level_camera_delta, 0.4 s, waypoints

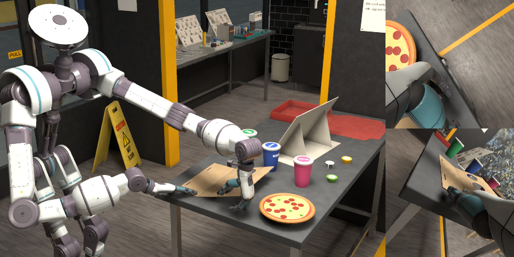R -116 1095 1790, 26 97 -2, 80 -20 57, 35, tips 72 128 92, 38 177 119, 6 190 126. L 128 992 1694, -58 70 40, -58 -71 40, 52, tips 21 -22 153, 30 -94 155, 6 -94 154. Base. Camera 1878, -1 37 93, 100 2 0

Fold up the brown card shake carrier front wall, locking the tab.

R498514496495501508485t501500500i501481517m500496504 L526501536500500500486t500493500i500508500m500508500 B500500500
